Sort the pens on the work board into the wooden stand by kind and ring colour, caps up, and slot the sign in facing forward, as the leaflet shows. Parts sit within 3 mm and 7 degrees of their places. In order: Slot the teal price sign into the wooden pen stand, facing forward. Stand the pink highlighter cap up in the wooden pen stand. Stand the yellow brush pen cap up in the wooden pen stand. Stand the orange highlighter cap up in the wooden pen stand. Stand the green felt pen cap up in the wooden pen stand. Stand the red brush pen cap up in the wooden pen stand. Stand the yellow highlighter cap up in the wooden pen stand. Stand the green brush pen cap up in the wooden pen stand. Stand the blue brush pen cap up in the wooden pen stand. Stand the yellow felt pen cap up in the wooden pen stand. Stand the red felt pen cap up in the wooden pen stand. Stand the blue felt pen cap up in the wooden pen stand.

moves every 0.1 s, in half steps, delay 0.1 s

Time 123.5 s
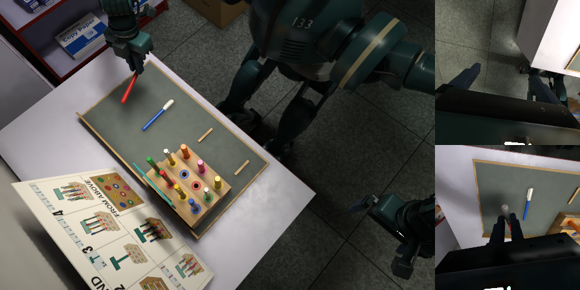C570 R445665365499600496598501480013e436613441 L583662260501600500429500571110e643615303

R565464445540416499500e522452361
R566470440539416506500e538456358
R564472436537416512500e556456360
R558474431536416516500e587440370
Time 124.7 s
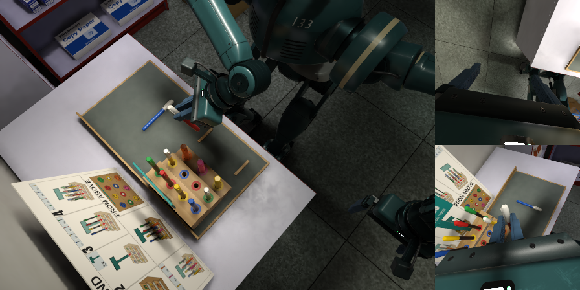C570 R477647316423562487483499599013e482588383 L583663259501600500429500571110e643615303

R519490400485418534500
R522504390482424529500
R521528401484442520500
R514550432488466511500
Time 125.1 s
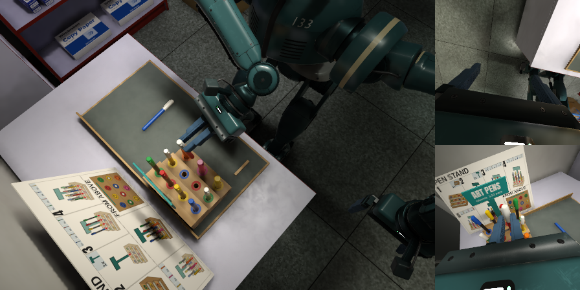C570 R481646296429542444438499578013e482590381 L583662260501600500429500571110e643615303

R509552463493484505500e487542469
R504540485497494500500e478538480
R498524496e483522492
R498510499
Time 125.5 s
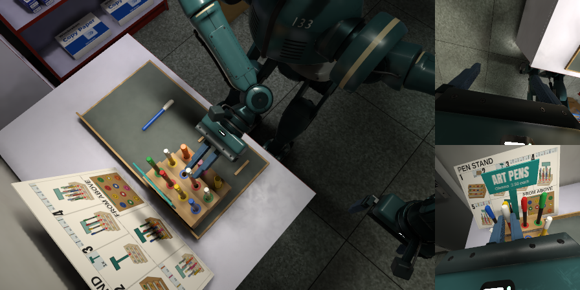C570 R483656288434537434429499571013e480597376 L583662259501600500429500571110e643615303

R499504502
hold
hold
R500500500
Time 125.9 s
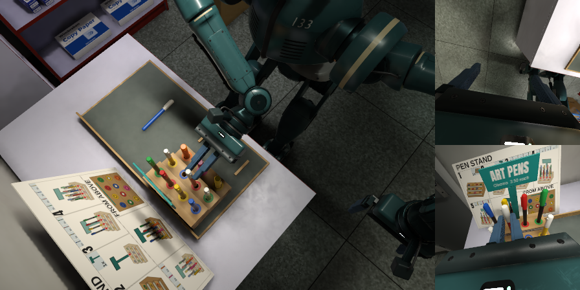C570 R482657288434537435429500571013e480598376 L583662259501600500429500571110e643615303

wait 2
R500502500
R503508500
R503510500
R503510500
R503512500
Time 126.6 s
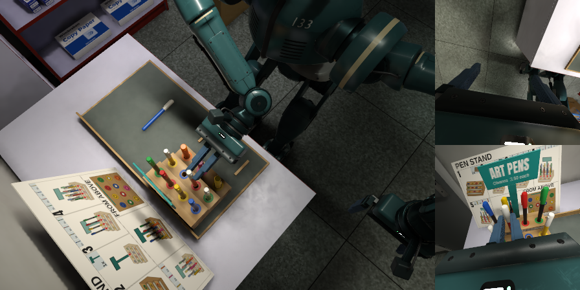C570 R483658288434537435429500571013e480599375 L583662259501600500429500571110e643615303

R500512500e491512495
R500512500e488514496
R500512500e493512497
R500510500e494512495
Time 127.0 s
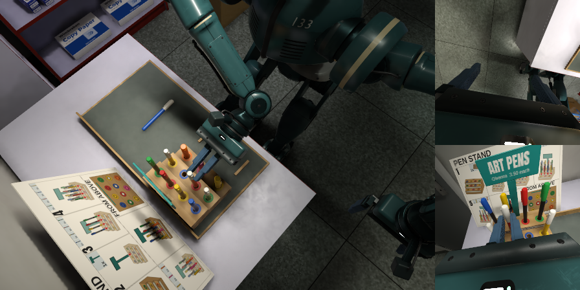C570 R483661288434537435429500571013e479601374 L583662259501600500429500571110e643615303

R500510500e493510497
R500512500e495510496
R500512500e495510496
R500510500e495508496
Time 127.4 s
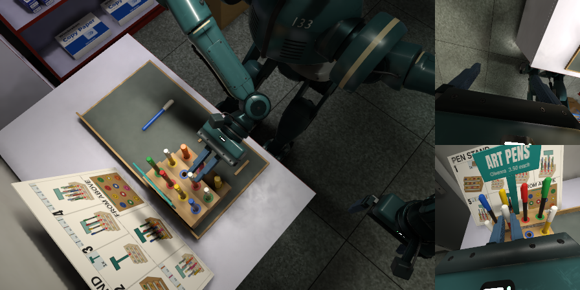C570 R483663288434537435429500571013e477604373 L583662259501600500429500571110e643615303

R500510500
R500512500
R500512500
R500512500
